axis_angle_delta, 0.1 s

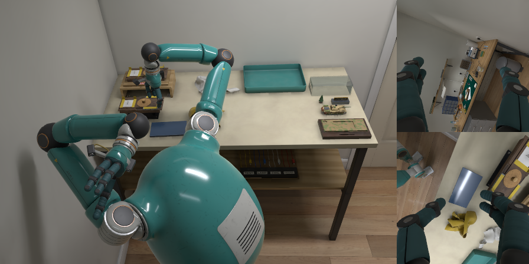R 375 -324 218, 11 -1 -99, 85 -51 10, 60, tips 0 -39 146, 12 38 147, -12 37 147. L 27 301 473, -24 96 -13, 32 -5 -95, 126, tips 0 75 145, 12 -74 147, -12 -74 147. Camera -477 577 1131, 43 -60 -68, -85 -53 -7

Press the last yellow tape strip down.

done
